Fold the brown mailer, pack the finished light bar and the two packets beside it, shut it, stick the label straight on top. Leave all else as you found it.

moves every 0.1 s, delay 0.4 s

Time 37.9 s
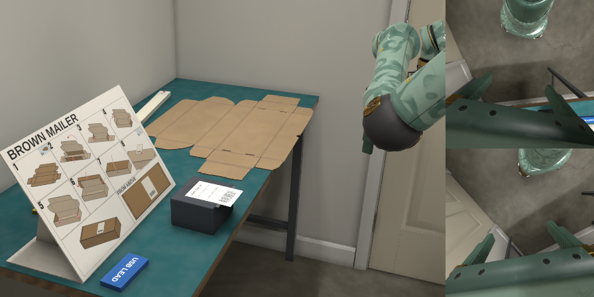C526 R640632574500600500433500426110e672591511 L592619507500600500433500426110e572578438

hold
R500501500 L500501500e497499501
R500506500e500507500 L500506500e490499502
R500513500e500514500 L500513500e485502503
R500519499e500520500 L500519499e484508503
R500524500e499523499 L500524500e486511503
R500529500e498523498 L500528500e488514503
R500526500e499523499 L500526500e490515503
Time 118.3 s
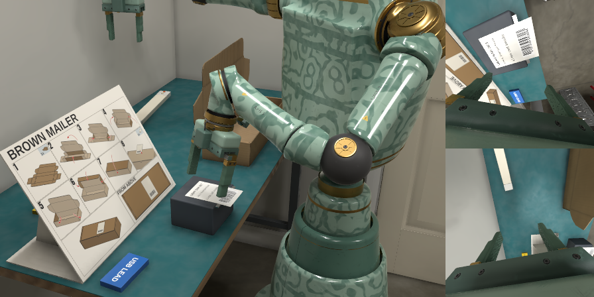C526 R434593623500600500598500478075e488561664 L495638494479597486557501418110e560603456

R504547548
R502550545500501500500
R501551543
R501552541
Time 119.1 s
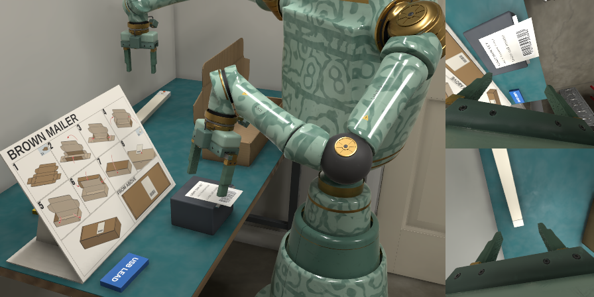C526 R437630662500600499597500477075e505558678 L495638494478597486557501418110e560603456

R501526501
R500515498
R500508498
hold
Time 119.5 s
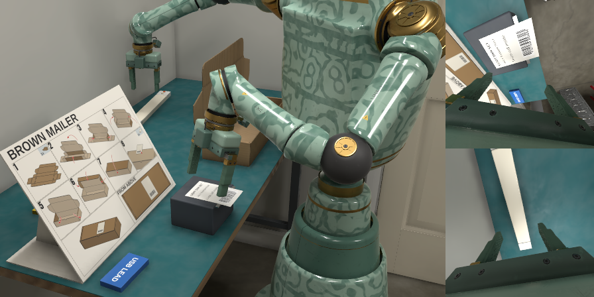C526 R437649676500600499597500477075e502564676 L495638494478597486557501418110e560603456

hold
hold
hold
hold
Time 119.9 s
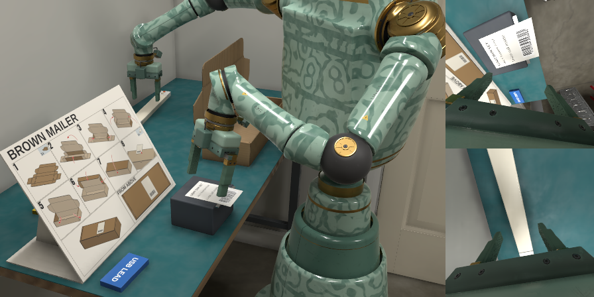C526 R437657676500600500597500477075e500568674 L495638494478597486557501418110e560603456

hold
R500499499
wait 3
R499510504
R497519507
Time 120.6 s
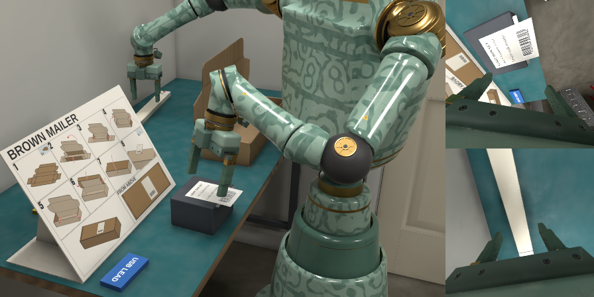C526 R437657676500600500597500477075e500568674 L495638494479597486557500418110e560603456

R497523506
R499520503
R500518501501500500500
R500516500e493508492
R500510500e496504495
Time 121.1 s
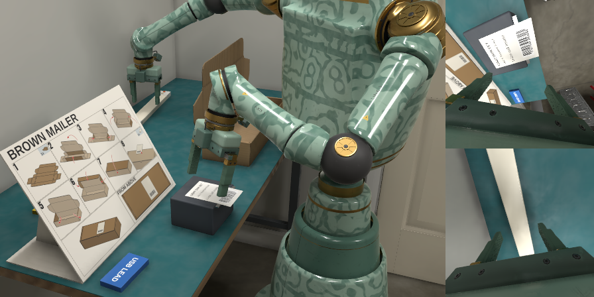C526 R436661677500600499597500477075e499571673 L495638494478597486557501418110e560603456

hold
hold
R501499500500500500460
R501500500500500500460
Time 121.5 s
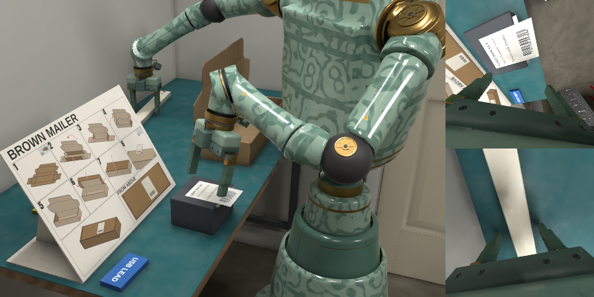C526 R436669678500600500597500477075e497577669 L495638494478597486557501418110e560603456

R500500500500500500460
R500499500500500500486
R500497500
R500489500
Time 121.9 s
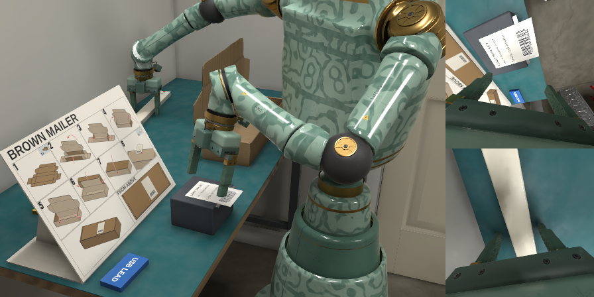C526 R436670678500600500597500477075e496577669 L495638494478597486557501418110e560603456

R500479500
R500476500
R501479500
R501486500
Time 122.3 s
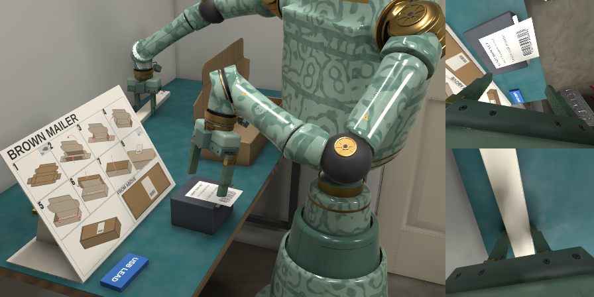C526 R436670678500600500597500477044e496577669 L495638494479597486557500418110e560603456

R500492501
R500497500
hold
hold
